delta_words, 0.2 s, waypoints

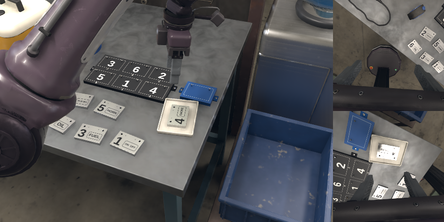R -7 529 637, -13 98 -13, 11 -11 -99, 63. L -479 374 599, 0 100 0, 98 0 19, 110. Camera 1536, -3 73 69, 100 4 0

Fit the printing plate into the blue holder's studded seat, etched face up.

R right 2 down 11 away 2 ccw 10 tipleft 2 L right 0 tipaway 0
